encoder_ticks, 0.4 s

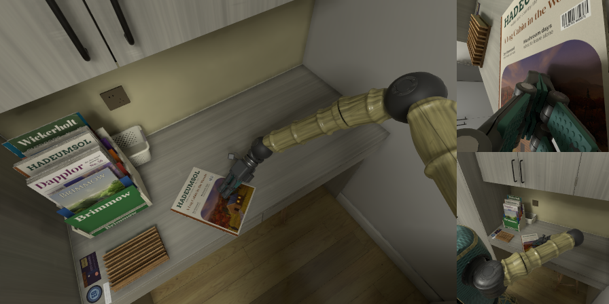R joints 90 32 44 84 8 -41 145, 742 -50 20, -14 83 -53, 10 -53 -85, 0. Torso joints 723. Base. Camera 340 66 909, 52 -20 -83, -46 -89 -7
3073,2408,2547,3000,2136,1585,3700,0,723,0,0,2048

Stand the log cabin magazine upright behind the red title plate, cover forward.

3069,2423,2546,3014,2140,1604,3691,0,723,0,0,2048
